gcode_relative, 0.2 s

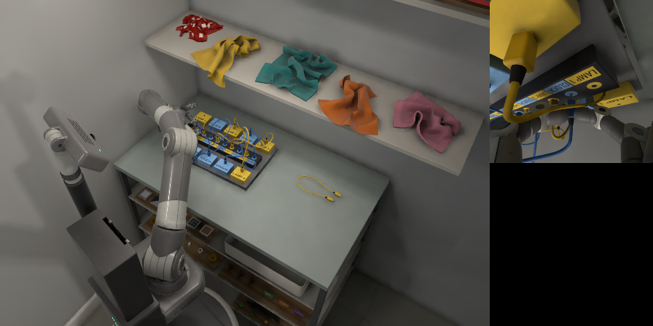R 580 471 63, 63 -26 -74, 45 89 7, 5, tips 0 -15 157, 30 124 157, 0 13 159, -30 120 161. Base. Camera -233 -691 1381, 46 48 -74, 73 -69 0

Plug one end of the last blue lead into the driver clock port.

G91 G1 X-0.1 Y0.0 Z-2.1 A0.0 B0.0 C0.0 S0.0
